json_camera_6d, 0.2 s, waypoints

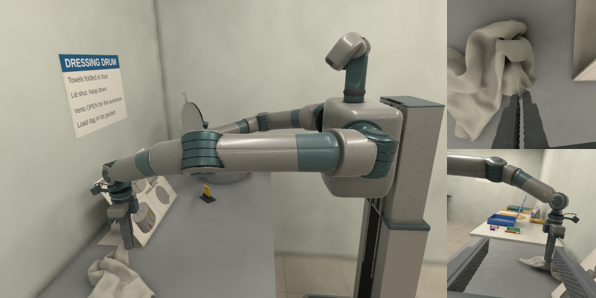R -122 25 1198, -14 34 -93, -99 0 15, 100. L -312 315 918, 4 95 31, 1 -31 95, 6. Base. Camera 667, -4 -95 -31
{"right": {"position": [-0.122, 0.025, 1.198], "rotation": [-0.046, -0.940, -0.338, -0.989, -0.005, 0.146], "gripper": 0.100}, "left": {"position": [-0.312, 0.315, 0.918], "rotation": [-0.999, 0.029, 0.025, 0.015, -0.307, 0.952], "gripper": 0.006}, "base": [0.000, 0.000, 0.000]}

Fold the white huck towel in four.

{"right": {"position": [-0.122, 0.026, 1.199], "rotation": [-0.047, -0.940, -0.339, -0.989, -0.004, 0.146], "gripper": 0.100}, "left": {"position": [-0.310, 0.305, 0.913], "rotation": [-0.998, 0.026, 0.061, 0.050, -0.312, 0.949], "gripper": 0.006}, "base": [0.000, 0.000, 0.000]}
